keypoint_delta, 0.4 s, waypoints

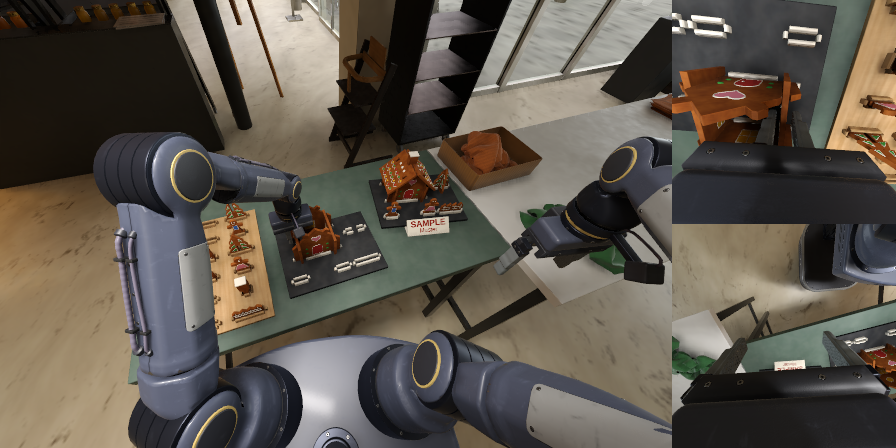R 361 418 215, 0 100 0, -99 0 -12, 110. L -124 650 423, 0 100 0, -95 0 -32, 22. Base. Camera 1537, 0 81 59, 100 0 0

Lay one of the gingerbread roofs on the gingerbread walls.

R500500500 L494447497495499504506499497 B500500500
